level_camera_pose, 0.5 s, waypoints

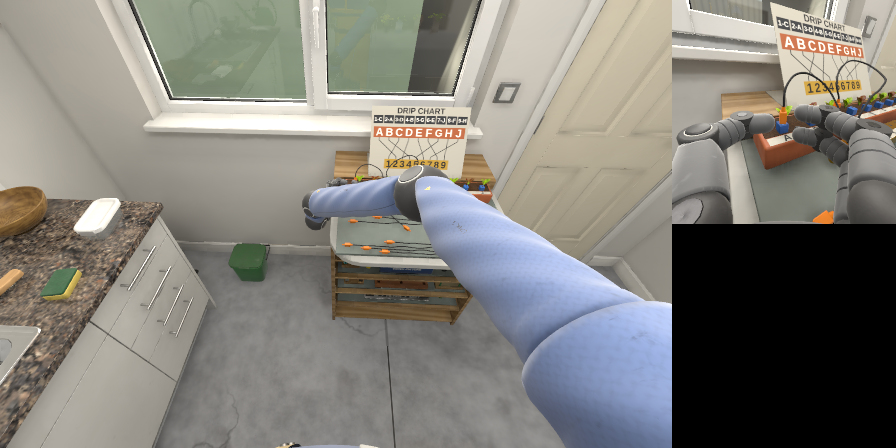R 58 759 944, 50 6 86, 87 -1 -50, 21, tips 0 -22 158, 15 21 160, -15 21 160. Base. Camera 1712, 0 73 68, 100 0 0
R515690486550506586587499450021t500500500i500500500m500500500 B500500500

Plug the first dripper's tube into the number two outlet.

R518687467540531586592490461021
